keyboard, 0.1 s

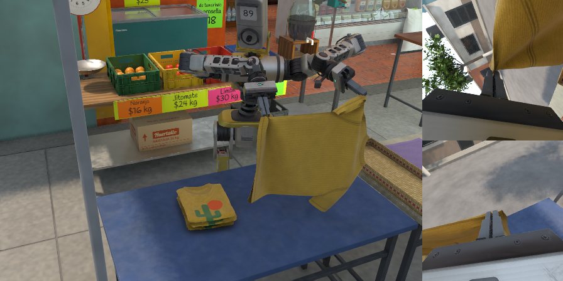R 198 604 1299, 15 50 -85, -99 3 -15, 3. L 537 547 1357, 56 26 -78, 35 78 51, 3. Base. Camera 1091, 1 48 88, 100 -2 0

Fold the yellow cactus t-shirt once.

R> d3 f2 s11 k1 x3 L> d2 f2 s10 k1 x1
